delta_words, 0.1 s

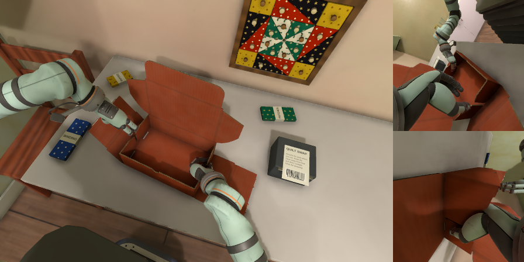R 70 630 285, 38 61 69, -91 10 41, 0, tips 14 30 104, 18 40 105, 3 40 104. L -173 537 341, 6 98 21, -92 -2 39, 24, tips 13 -20 104, 18 -57 105, 3 -55 105. Base. Camera 659, 5 84 54, 100 -6 0

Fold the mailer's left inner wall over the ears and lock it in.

R right 1 down 2 tipaway 1t504529485i497482491m501495498 L left 21 up 24 away 23 tipnear 3 ccw 4 tipright 7 close 1t500498500i500500500m500499500 B500500500
